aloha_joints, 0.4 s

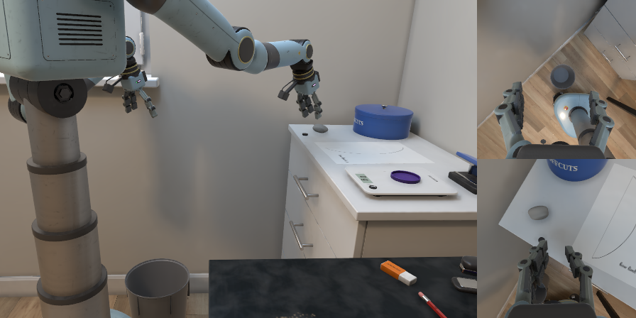R joints 57 -4 37 -5 -64 17, 753 -210 910, 48 -3 -88, -22 -97 -9, 33. L joints 1 0 123 -1 -106 0, 406 241 884, 30 1 -95, 0 -100 -1, 104. Torso joints 496. Camera -352 -830 1181, 72 61 -33, 65 -76 3
[0.018, -0.005, 2.152, -0.011, -1.845, -0.006, 1.00, 0.988, -0.062, 0.644, -0.094, -1.111, 0.302, 0.31, 0.496]

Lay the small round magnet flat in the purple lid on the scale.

[0.022, -0.007, 2.162, -0.013, -1.854, -0.008, 1.00, 0.983, -0.064, 0.712, -0.094, -1.170, 0.297, 0.31, 0.481]
